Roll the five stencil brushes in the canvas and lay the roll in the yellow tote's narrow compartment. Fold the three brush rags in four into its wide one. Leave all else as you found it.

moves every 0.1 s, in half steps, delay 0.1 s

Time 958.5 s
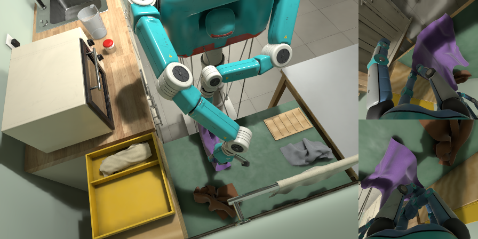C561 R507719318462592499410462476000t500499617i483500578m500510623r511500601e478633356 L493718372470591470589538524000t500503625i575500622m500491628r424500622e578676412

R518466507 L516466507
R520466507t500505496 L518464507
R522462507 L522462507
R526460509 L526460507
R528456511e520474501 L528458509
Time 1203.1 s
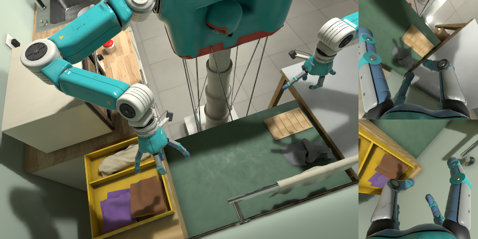C561 R471647296512590458523456413038t500480623i576500621m500532623r424500622e399597350 L597674374501600497474503597028t500521623i596500609m500479623r407500611e659625413

R578472506
R573478507
R570480506
R551484504
R522492503
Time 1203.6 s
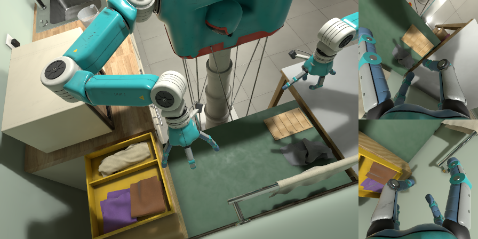C561 R490642297511590458523456413038t500480623i576500621m500532623r424500622e414601338 L597674374501600497474503597028t500521623i596500609m500479623r407500611e659625413

hold
hold
hold
R511500484501500502500
R520504464
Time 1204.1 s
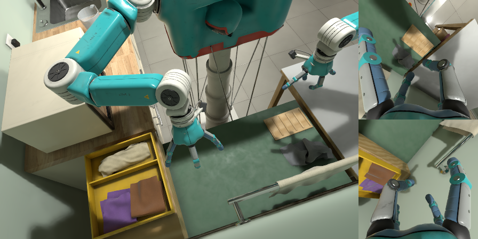C561 R492642295511590458523457413038t500480623i576500621m500532623r424500622e416601337 L597674374501600497474503597028t500521623i596500609m500479623r407500611e659625413

R523506457503500500500
R521504459503500500500
R522502460503500500500
R520504464
R511502479
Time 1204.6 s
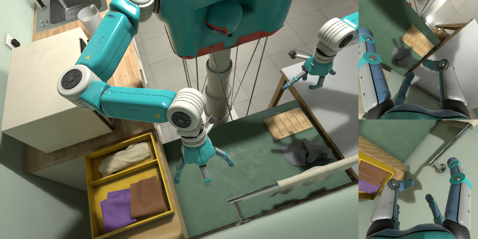C561 R497644284511591461523459412038t500480623i576500621m500532623r424500622e425603333 L597674374501600497474503597028t500521623i596500609m500479623r407500611e659625413

R502498493500500500500
hold
hold
B499500500
B491500500
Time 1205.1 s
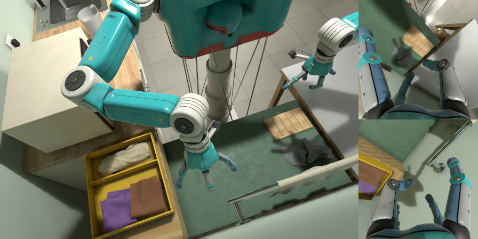C561 R498644283511591461523460412038t500480623i576500621m500532623r424500622e426603333 L597674374501600497474503597028t500521623i596500609m500479623r407500611e659625413

B476500500
B462500498
B456501496
B457501496
B466501496
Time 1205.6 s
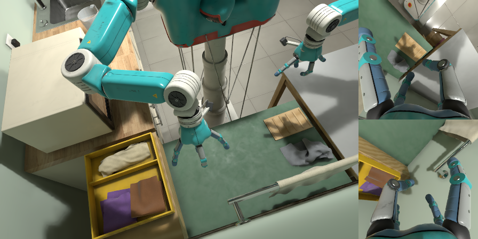C561 R493644304511591460524459412038t500480623i576500621m500532623r424500622e421603351 L592674395501600497474503596028t500521623i596500609m500479623r407500611e654625432

B480501496
hold
hold
hold
hold
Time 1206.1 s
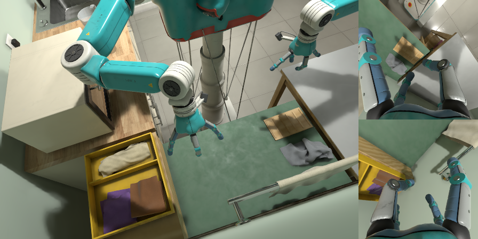C561 R491645307510591461523460411038t500480623i576500621m500532623r424500622e419603357 L590674398501600497475503597028t500521623i596500609m500479623r407500611e652625436

hold
hold
hold
hold
hold
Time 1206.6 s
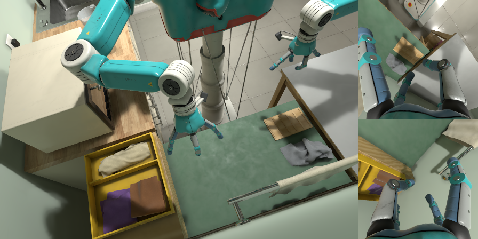C561 R491645307510591461523460412038t500480623i576500621m500532623r424500622e419603357 L590674398501600497475503597028t500521623i596500609m500479623r407500611e652625436

B500500500
R500500503 L500500503
R500508500e501522502 L500508500e498514501
R500520500e503540500 L500520500e498530501
R500530503e503550500 L498530501e498540501
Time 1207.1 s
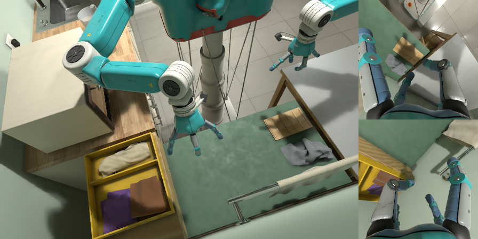C561 R491647307510591461523460412038t500480623i576500621m500532623r424500622e420607357 L590677398501600497475503597028t500521623i596500609m500479623r407500611e652628436

R500538503e501556502 L500538503e498544501
R498546501e502560503 L500546503e498550504
R498548501e502560503 L498548501e498550504
R501540502e503552500 L498542501e498544501
R501538502e503548500 L500538503e498544501
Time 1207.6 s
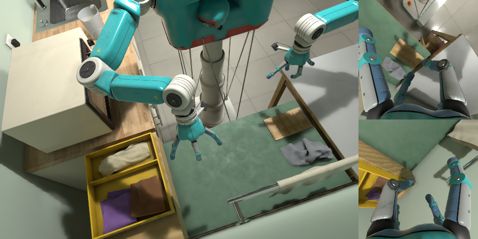C561 R491660307511591461523460412038t500480623i576500621m500532623r424500622e420623357 L590689398501600497475503597028t500521623i596500609m500479623r407500611e651641437

R500538503e501548502 L501538502e500544503
R498534501e501546502 L500536500e500542500
R498536501e501548502 L498536501e500542500
R500540503e501548502 L498538501e500542500
R500536503e503546500 L501536502e500542500
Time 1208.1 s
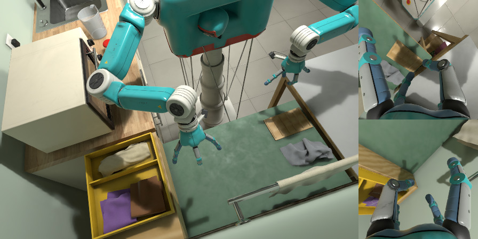C561 R491671307510591461523460411038t500480623i576500621m500532623r424500622e421636357 L590701398501600497475503597028t500521623i596500609m500479623r407500611e651653437

R501538502e503550500 L501538502e498544501
R501538502e503548500 L500538503e500544500
R498538501e503548500 L498538501e500544500
R498536501e501548502 L498536501e500544500
R500538503e503548500 L500538503e500542500
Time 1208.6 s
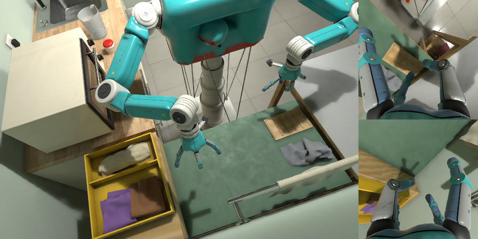C561 R491684307511591461523460412038t500480623i576500621m500532623r424500622e421650357 L590713398501600497475503597028t500521623i596500609m500479623r407500611e651665437

R500538503e503550500 L500540503e500544500
R500538500e503550500 L501538502e500546500
R500536500e504550499 L500536500e499546498
R498528501e504548499 L498530501e500542497
R500518503e504540499 L498520501e500532497
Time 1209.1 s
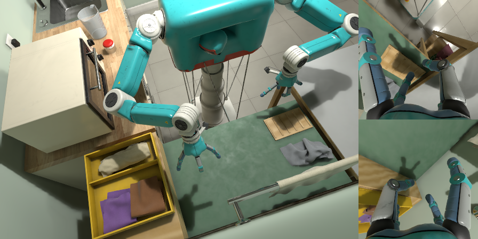C561 R491693307510591461523460412038t500480623i576500621m500532623r424500622e422663357 L590723398501600497475503597028t500521623i596500609m500479623r407500611e651677437

R500508503e504524499 Le500518500
Re503510500 L501500502
hold
hold
hold
E509503
